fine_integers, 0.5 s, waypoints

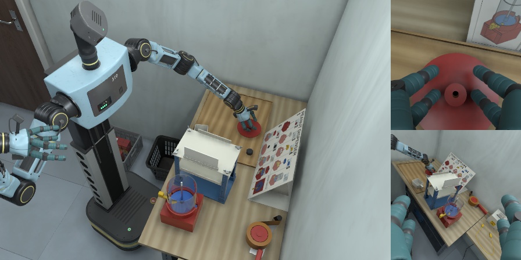R 247 -331 622, 51 75 -41, 85 -41 33, 112, tips 19 -66 131, 19 66 131, -19 66 131, -19 -66 131. L 542 544 44, 51 26 -82, 46 -89 0, 42, tips 19 29 131, 19 -29 131, -19 -29 131, -19 29 131. Base. Camera 938 -624 1480, -34 52 -78, 83 56 2
24723,-33145,62248,-18786,-14849,-14813,11170,1858,-6590,13113,1857,6571,13121,-1857,6571,13121,-1857,-6577,13118,54180,54394,4415,-27878,-6791,-8752,4192,1850,2918,13130,1857,-2893,13109,-1857,-2896,13102,-1857,2873,13086,0,0,0

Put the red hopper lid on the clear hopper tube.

24724,-33140,62250,-18714,-14791,-14773,11170,1858,-6583,13116,1857,6567,13123,-1857,6567,13123,-1857,-6567,13123,54255,54422,4373,-27953,-6731,-8769,2678,1850,1984,13132,1857,-2109,13111,-1857,-2111,13103,-1857,2082,13087,5,-28,-1
